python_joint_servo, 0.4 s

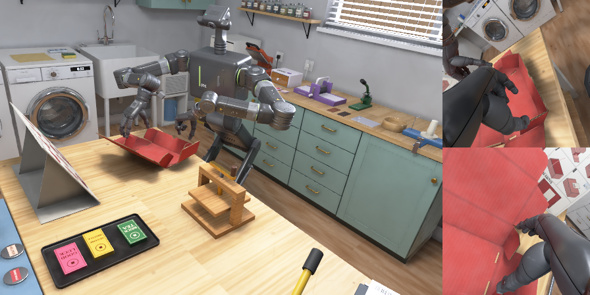R joints 78 31 -72 107 47 -96 76, 513 -98 885, -10 2 -99, 98 -15 -10, 96, tips 15 -12 123, 21 106 124, 4 106 125, -12 107 122, -28 103 103. L joints 79 50 -77 117 98 -57 -32, 399 82 886, 7 -7 -100, 2 100 -7, 28, tips 15 -17 125, 15 -77 125, 6 -44 74, -10 -40 66, -21 -39 59. Torso joints 232. Base. Camera 1471 888 1522, -77 -44 -46, -53 84 10
right.servo_j([1.367, 0.544, -1.250, 1.869, 0.827, -1.681, 1.325])
right.gripper.move(0.096)
right.move_thumb(0.015, -0.012, 0.123)
right.move_index(0.021, 0.106, 0.124)
right.move_middle(0.004, 0.106, 0.125)
right.move_ring(-0.012, 0.107, 0.122)
right.move_little(-0.028, 0.103, 0.103)
left.servo_j([1.387, 0.881, -1.335, 2.035, 1.716, -1.003, -0.565])
left.gripper.move(0.028)
left.move_thumb(0.015, -0.017, 0.125)
left.move_index(0.015, -0.077, 0.125)
left.move_middle(0.006, -0.044, 0.074)
left.move_ring(-0.010, -0.040, 0.066)
left.move_little(-0.021, -0.039, 0.059)
torso.move(0.232)
base.move(0.000, 0.000, 0.000)

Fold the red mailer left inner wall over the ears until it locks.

right.servo_j([1.357, 0.544, -1.256, 1.864, 0.816, -1.669, 1.325])
right.move_thumb(0.015, -0.013, 0.123)
right.move_index(0.021, 0.105, 0.124)
right.move_middle(0.004, 0.107, 0.125)
right.move_ring(-0.012, 0.106, 0.121)
right.move_little(-0.028, 0.104, 0.102)
left.servo_j([1.377, 0.878, -1.340, 2.034, 1.704, -0.994, -0.566])
left.move_little(-0.021, -0.039, 0.060)
